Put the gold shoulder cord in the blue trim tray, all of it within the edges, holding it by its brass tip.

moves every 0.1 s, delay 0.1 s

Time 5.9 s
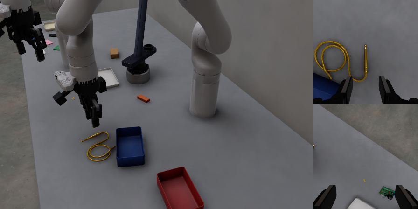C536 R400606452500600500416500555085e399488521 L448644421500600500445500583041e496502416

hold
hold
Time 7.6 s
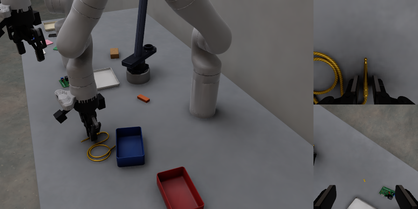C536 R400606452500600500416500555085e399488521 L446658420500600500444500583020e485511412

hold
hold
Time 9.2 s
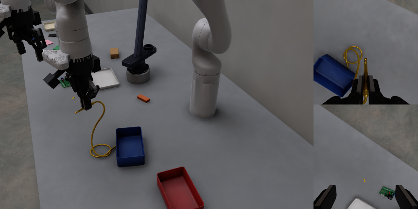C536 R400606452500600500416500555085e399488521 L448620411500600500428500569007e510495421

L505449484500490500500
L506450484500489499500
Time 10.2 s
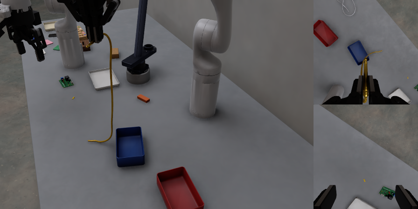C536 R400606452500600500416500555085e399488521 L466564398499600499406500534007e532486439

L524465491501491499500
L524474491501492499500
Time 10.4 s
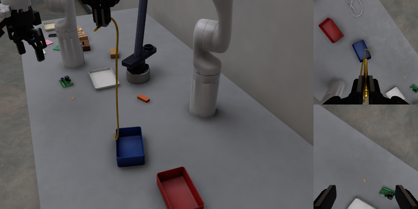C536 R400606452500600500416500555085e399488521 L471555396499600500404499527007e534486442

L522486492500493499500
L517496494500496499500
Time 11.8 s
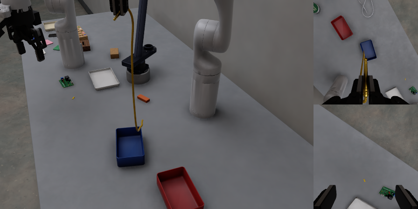C536 R400606452500600500416500555085e399488521 L480550393500600500402500519007e536486445

hold
hold
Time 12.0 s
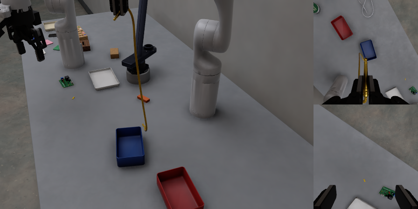C536 R400606452500600500416500555085e399488521 L480550393500600500402500519007e536486445

hold
hold
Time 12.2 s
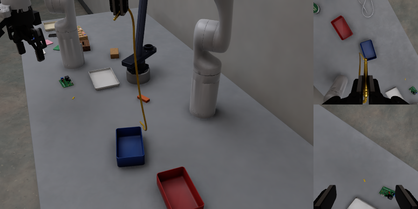C536 R400606452500600500416500555085e399488521 L480550393500600500402500519007e536486445

hold
hold
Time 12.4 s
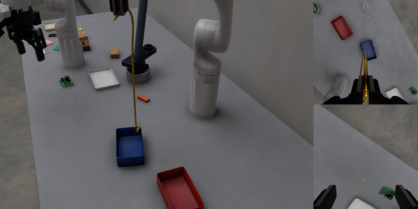C536 R400606452500600500416500555085e399488521 L480550393500600500402500519007e536486445

hold
hold
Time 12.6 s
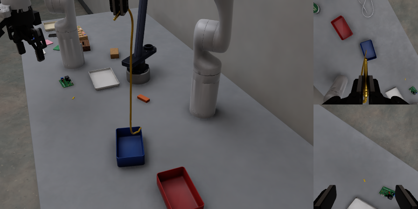C536 R400606452500600500416500555085e399488521 L480550393500600500402500519007e536486445

hold
hold
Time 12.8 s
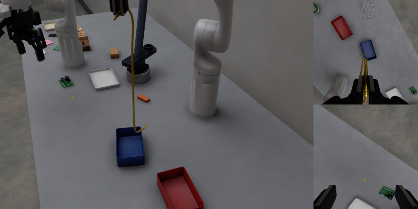C536 R400606452500600500416500555085e399488521 L480550393500600500402500519007e536486445

hold
hold
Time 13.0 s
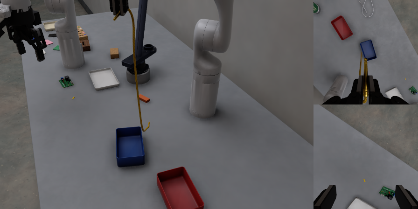C536 R400606452500600500416500555085e399488521 L480550393500600500402500519007e536486445

hold
hold
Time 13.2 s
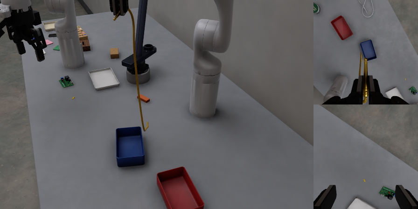C536 R400606452500600500416500555085e399488521 L480550393500600500402500519007e536486445

hold
hold
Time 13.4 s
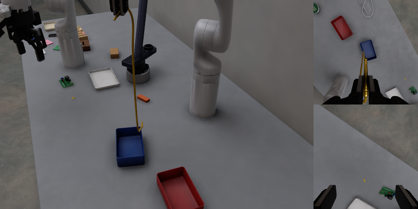C536 R400606452500600500416500555085e399488521 L480550393500600500402500519007e536486445

hold
hold
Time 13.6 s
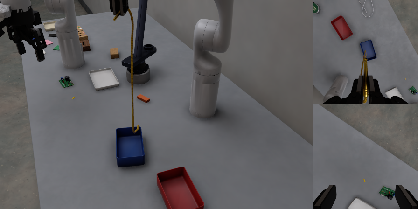C536 R400606452500600500416500555085e399488521 L480550393500600500402500519007e536486445

hold
hold
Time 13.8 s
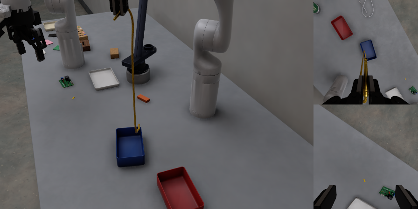C536 R400606452500600500416500555085e399488521 L480550393500600500402500519007e536486445

hold
hold
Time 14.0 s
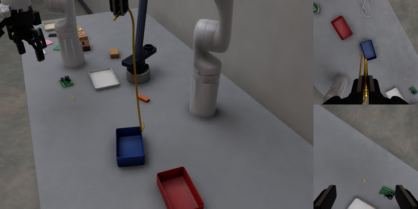C536 R400606452500600500416500555085e399488521 L480550393500600500402500519007e536486445

hold
hold
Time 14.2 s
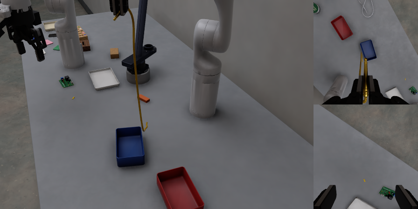C536 R400606452500600500416500555085e399488521 L480550393500600500402500519007e536486445

hold
hold
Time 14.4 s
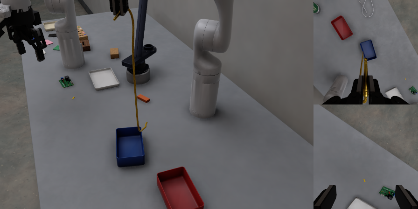C536 R400606452500600500416500555085e399488521 L480550393500600500402500519007e536486445

hold
hold
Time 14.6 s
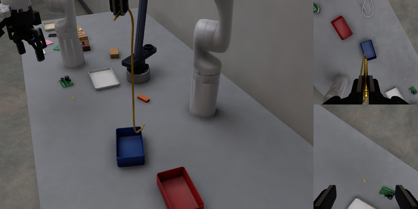C536 R400606452500600500416500555085e399488521 L480550393500600500402500519007e536486445

hold
hold
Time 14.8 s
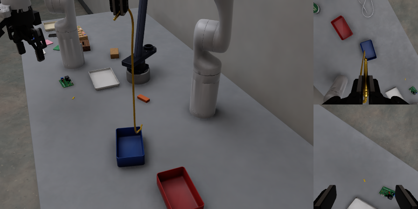C536 R400606452500600500416500555085e399488521 L480550393500600500402500519007e536486445

hold
hold
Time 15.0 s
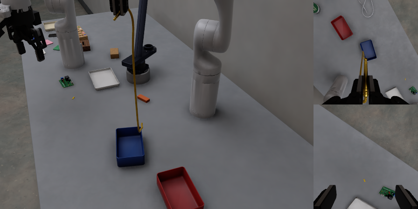C536 R400606452500600500416500555085e399488521 L480550393500600500402500519007e536486445

hold
L496500497500497500500
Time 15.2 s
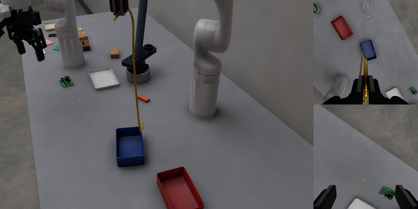C536 R400606452500600500416500555085e399488521 L480550393500600500402500519007e536486445

L493500494500494500500
L493500493
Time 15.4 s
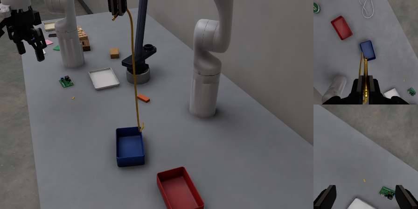C536 R400606452500600500416500555085e399488521 L478549392500600500401500515007e536486444

L494501495
L496511498500503500500
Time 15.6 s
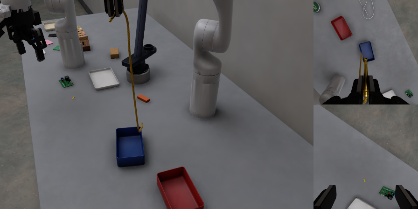C536 R400606452500600500416500555085e399488521 L477549390500600500401500513007e534486442

L497521499500507500500
L498528500500512501500
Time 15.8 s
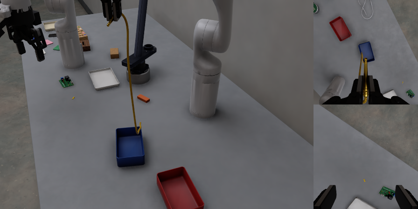C536 R400606452500600500416500555085e399488521 L476553390501600500401501517007e534486441

L499531503500517501500
L498532509500522501500
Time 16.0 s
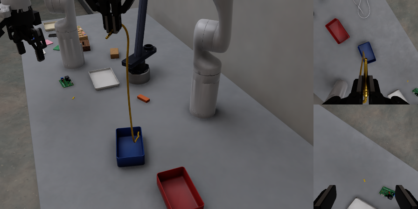C536 R400606452500600500416500555085e399488521 L476562391500600501405500531007e535486442

L496530514499527501500
L494528518499530500500
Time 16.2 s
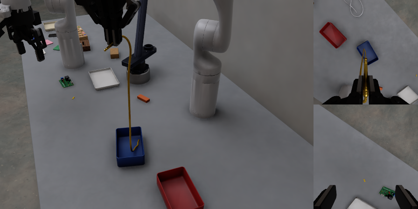C536 R400606452500600500416500555085e399488521 L475567393500600501411500545007e535486442

L493527520499531500500
L493528520500531500500e504500502
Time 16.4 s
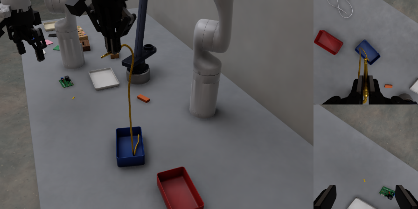C536 R400606452500600500416500555085e399488521 L474574397501600500424500565007e536486444

L493530520500532501500e503500499
L494533519500531501500
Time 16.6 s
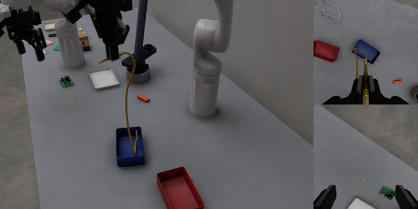C536 R400606452500600500416500555085e399488521 L472580401501600500442500582007e536486444

L496534516500529501500
L499535513500529500500
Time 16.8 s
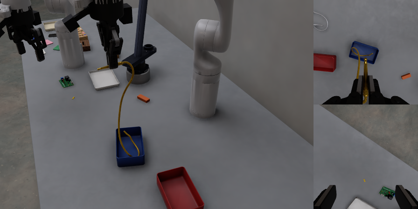C536 R400606452500600500416500555085e399488521 L471588405500600500464500593007e536486443

L503535509500528500500
L506534507500527501500
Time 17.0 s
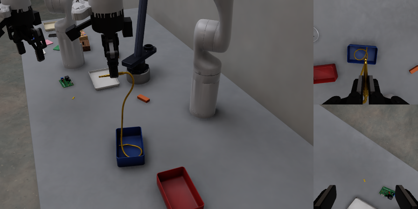C536 R400606452500600500416500555085e399488521 L471596408501600500486500599007e535486441

L507535502500527501500
L506535500500528501500
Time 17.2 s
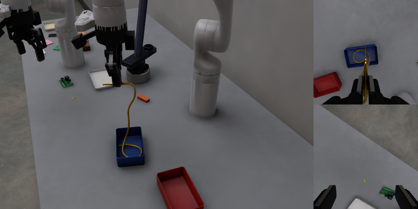C536 R400606452500600500416500555085e399488521 L472604409500600500507500600007e535486439

L506534498500528500500
L506534497499527500500
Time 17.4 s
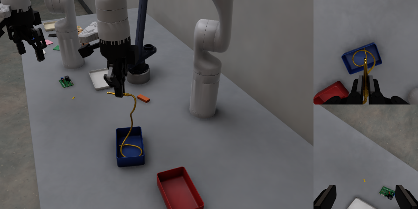C536 R400606452500600500416500555085e399488521 L474612409500600500529500596007e533487435

L506535498500526501500
L506534498500525501500
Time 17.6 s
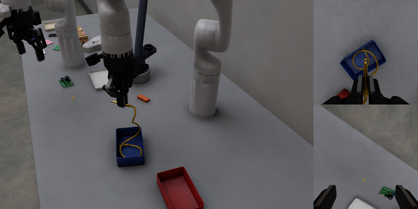C536 R400606452500600500416500555085e399488521 L475620408500600500548500587007e531488430

L505534497499522500500
L503535497499518500500
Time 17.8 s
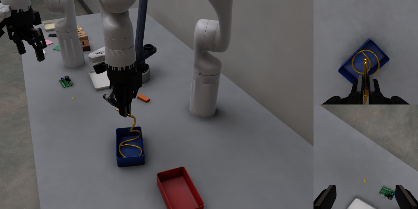C536 R400606452500600500416500555085e399488521 L476628408500600500564500577007e529490423

L502535498500515500500
L501534497500513500500
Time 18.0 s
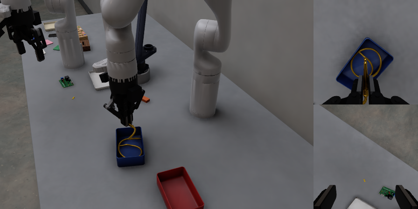C536 R400606452500600500416500555085e399488521 L477636407500600500574500567007e526493416

L500532495499511500500
L499529494499509500500
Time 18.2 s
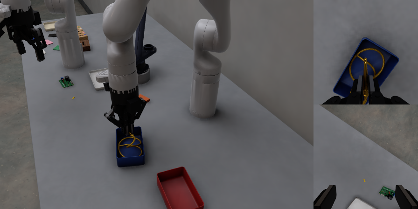C536 R400606452500600500416500555085e399488521 L477644406500600501580499560007e521497410

L499524492499506501500
L500519492499504500500
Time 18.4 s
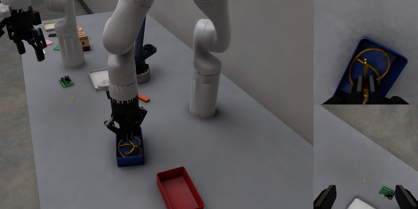C536 R400606452500600500416500555085e399488521 L476650405500600501584499554007e516501405

L501513495
L500508498
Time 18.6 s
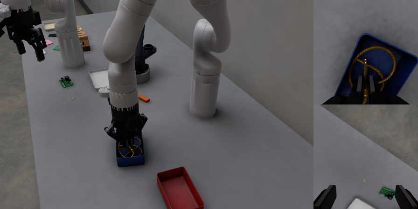C536 R400606452500600500416500555085e399488521 L476654404500600500585500552007e513503402

L500504500
L500501500500500500500
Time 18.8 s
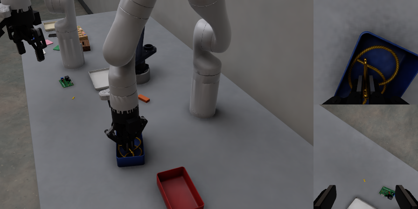C536 R400606452500600500416500555085e399488521 L476656403500600500585500552007e511504401

hold
hold
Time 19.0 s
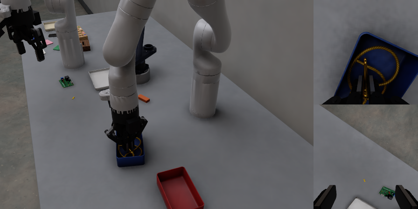C536 R400606452500600500416500555085e399488521 L477656403500600500585500552007e510505401

L500500500500500500512
hold
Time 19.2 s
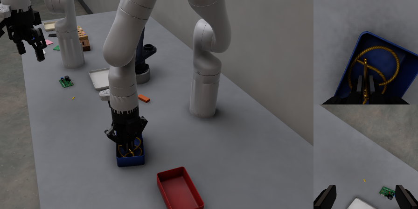C536 R400606452500600500416500555085e399488521 L476656403500600500585500552007e510504401

hold
hold
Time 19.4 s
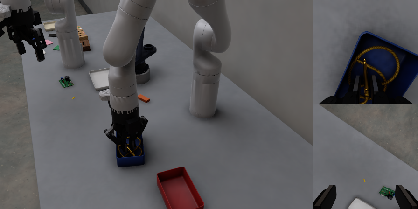C536 R400606452500600500416500555085e399488521 L476656403500600500585500552019e510505401

L500497500
L500489500
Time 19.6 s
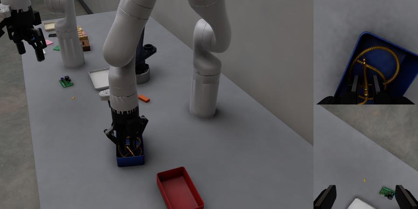C536 R400606452500600500416500555085e399488521 L477655403500600500585500552020e510505401

L500478500
L500465500
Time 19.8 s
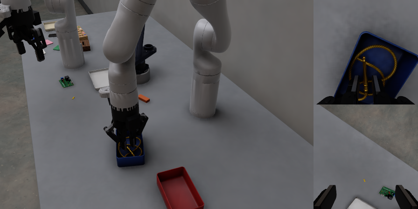C536 R400606452500600500416500555085e399488521 L477652403500600500585500552020e512503402

L500455499
L499451499
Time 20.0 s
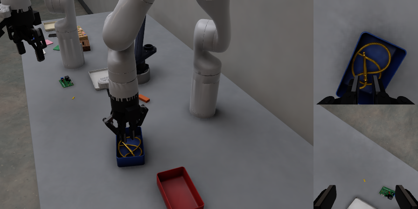C536 R400606452500600500416500555085e399488521 L477643403500600499585500552019e519499406

L499454500
L500464500
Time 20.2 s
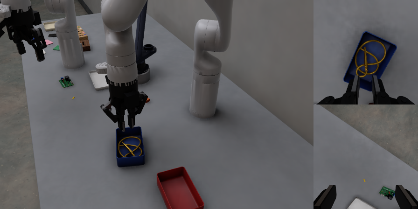C536 R400606452500600500416500555085e399488521 L477632403500600499585501552019e527495412

L500476500
L500488500
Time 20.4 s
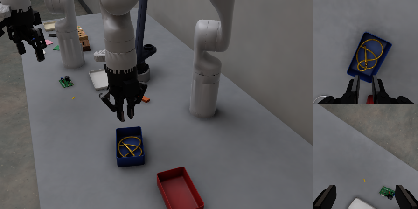C536 R400606452500600500416500555085e399488521 L477625403500600499585501552019e532492418

hold
hold
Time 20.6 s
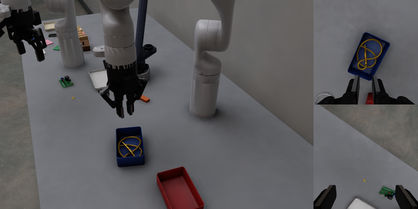C536 R400606452500600500416500555085e399488521 L477623403500600500585500552020e534491420

hold
hold
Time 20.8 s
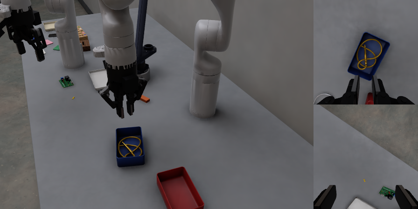C536 R400606452500600500416500555085e399488521 L477623403500600500585500552019e533491420

hold
hold
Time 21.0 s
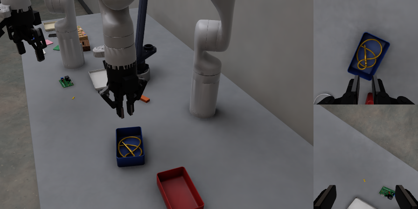C536 R400606452500600500416500555085e399488521 L477623403500600500585500552019e533491420

hold
hold
